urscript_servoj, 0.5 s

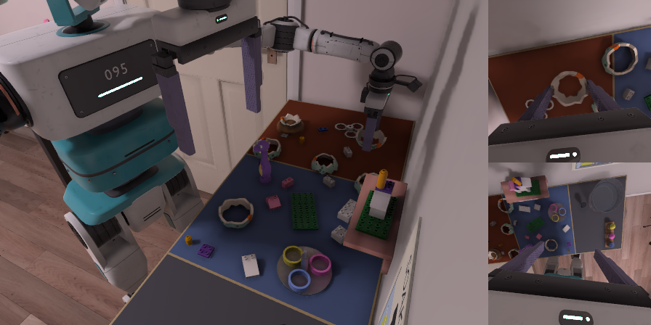R joints 134 4 -106 67 134 -97 60, 440 7 1211, 0 0 -100, 0 -100 0, 128. L joints 51 70 -50 69 76 -88 10, 451 574 867, 0 1 -100, 25 -97 -1, 88. Torso joints 383. Base. Camera 762 -262 1472, -56 53 -63, 73 68 -8
servoj([2.3310, 0.0624, -1.8484, 1.1624, 2.3462, -1.7002, 1.0424]) # right
rq_move(0) # right
servoj([0.8849, 1.2139, -0.8651, 1.2081, 1.3311, -1.5348, 0.1665]) # left
rq_move(81) # left
set_torso([0.383])
set_base([0.000, 0.000, 0.0000])

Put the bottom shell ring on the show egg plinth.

servoj([0.7060, 1.5459, -0.8600, 1.5573, 1.5529, -1.4178, -0.4061]) # left
rq_move(86) # left
